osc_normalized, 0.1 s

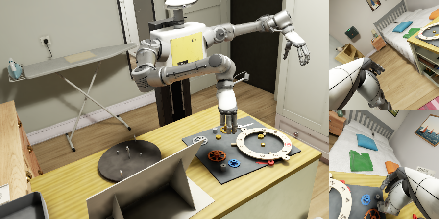R 769 -235 170, -1 0 -100, 81 -59 -1, 32, tips 15 26 134, 26 74 136, 6 75 135, -11 43 71. L 522 418 211, 0 0 -100, -100 0 0, 104, tips 9 10 133, 25 -112 135, 7 -113 135, -11 -113 131. Base. Camera 1458 -836 762, -79 38 -48, 48 87 -11

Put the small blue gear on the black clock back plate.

[0.038, -0.009, -0.134, 0.003, -0.005, -0.087, 0.52, 0.004, 0.053, -0.012, -0.003, -0.026, -0.009, 0.000, -0.017, -0.012, 0.000, 0.003, -0.006, -0.002, -0.002, 0.000, 0.000, 0.000, 0.000, -1.00, 0.000, 0.000, 0.000, 0.000, 0.000, 0.000, 0.000, 0.000, 0.000, 0.000, 0.000, 0.000, 0.000, 0.000, 0.000]
